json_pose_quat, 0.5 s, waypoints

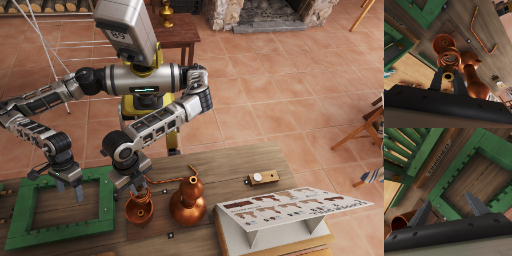R 459 -282 184, 45 -7 -89, -55 -81 -22, 83. L 514 -30 309, 16 12 -98, -57 82 1, 23. Base. Camera 770 45 988, -56 15 -81, 15 99 8
{"right": {"position": [0.459, -0.282, 0.184], "rotation": [0.041, -0.923, 0.308, -0.229], "gripper": 0.083}, "left": {"position": [0.514, -0.030, 0.309], "rotation": [0.094, -0.298, 0.949, 0.032], "gripper": 0.023}, "base": [0.000, 0.000, 0.000]}

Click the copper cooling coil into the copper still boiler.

{"right": {"position": [0.459, -0.282, 0.185], "rotation": [0.041, -0.924, 0.301, -0.231]}, "left": {"position": [0.533, -0.047, 0.246], "rotation": [0.094, -0.297, 0.950, 0.030], "gripper": 0.013}, "base": [0.001, 0.000, 0.000]}
